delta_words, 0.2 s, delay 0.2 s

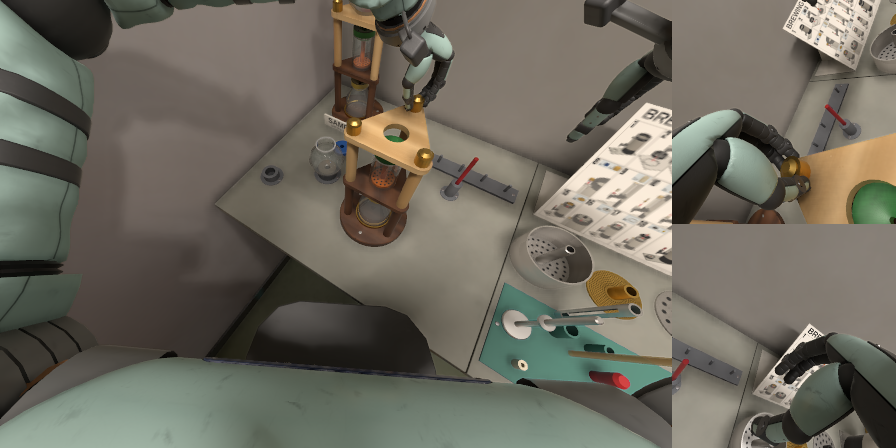R 333 213 249, 0 100 0, 80 0 60, 45, tips 12 11 104, 20 68 105, 6 68 105. L 130 244 344, 0 100 0, -89 0 -46, 16, tips 15 -25 104, 20 -53 106, 5 -53 105. Base. Head 4 55. Camera 1323, -1 90 44, 100 1 0

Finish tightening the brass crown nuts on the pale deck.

R near 1 open 1t500500500i500501500m500500500 L right 1 up 1 near 2 cw 8 close 16t500469484i497521491m499516493 B500500500
